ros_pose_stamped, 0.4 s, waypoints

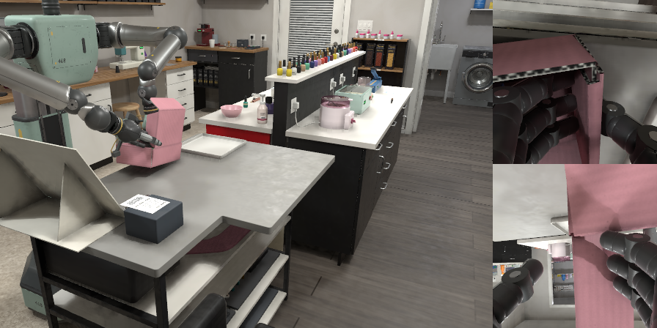R 602 -128 144, 13 84 -53, -99 16 0, 55, tips 0 -37 145, 23 29 145, 0 36 147, -23 42 147. L 478 70 40, 14 1 -99, 1 100 1, 4, tips 0 17 145, 23 -8 146, 0 -4 145, -23 -1 144. Base. Camera 1508 -1204 588, -41 84 -36, 90 44 1
right_pose: {position: {x: 0.6020, y: -0.1278, z: 0.1443}, orientation: {x: -0.568, y: 0.666, z: 0.315, w: 0.368}}
right_gripper: {position: 0.0553}
right_thumb: {thumb_x: 0.0000, thumb_y: -0.0374, thumb_z: 0.1449}
right_index: {index_x: 0.0230, index_y: 0.0294, index_z: 0.1450}
right_middle: {middle_x: 0.0000, middle_y: 0.0357, middle_z: 0.1466}
right_ring: {ring_x: -0.0230, ring_y: 0.0419, ring_z: 0.1471}
left_pose: {position: {x: 0.4782, y: 0.0696, z: 0.0397}, orientation: {x: 0.003, y: 0.997, z: 0.004, w: 0.073}}
left_gripper: {position: 0.0040}
left_thumb: {thumb_x: 0.0000, thumb_y: 0.0174, thumb_z: 0.1452}
left_index: {index_x: 0.0230, index_y: -0.0080, index_z: 0.1457}
left_middle: {middle_x: 0.0000, middle_y: -0.0044, middle_z: 0.1446}
left_ring: {ring_x: -0.0230, ring_y: -0.0010, ring_z: 0.1436}
base: {forward: 0.0000, left: 0.0000, turn_left: 0.000}

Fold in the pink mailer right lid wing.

right_pose: {position: {x: 0.5977, y: -0.1217, z: 0.1403}, orientation: {x: -0.577, y: 0.657, z: 0.341, w: 0.345}}
right_gripper: {position: 0.0425}
right_thumb: {thumb_x: 0.0000, thumb_y: -0.0304, thumb_z: 0.1450}
right_index: {index_x: 0.0230, index_y: 0.0240, index_z: 0.1471}
right_middle: {middle_x: 0.0000, middle_y: 0.0284, middle_z: 0.1467}
right_ring: {ring_x: -0.0230, ring_y: 0.0349, ring_z: 0.1469}
left_pose: {position: {x: 0.4779, y: 0.0647, z: 0.0331}, orientation: {x: 0.011, y: 0.997, z: -0.001, w: 0.073}}
left_gripper: {position: 0.0000}
left_thumb: {thumb_x: 0.0000, thumb_y: -0.0078, thumb_z: 0.1335}
left_index: {index_x: 0.0230, index_y: 0.0029, index_z: 0.1418}
left_middle: {middle_x: 0.0000, middle_y: 0.0030, middle_z: 0.1416}
left_ring: {ring_x: -0.0230, ring_y: 0.0024, ring_z: 0.1410}
base: {forward: 0.0001, left: 0.0001, turn_left: 0.000}
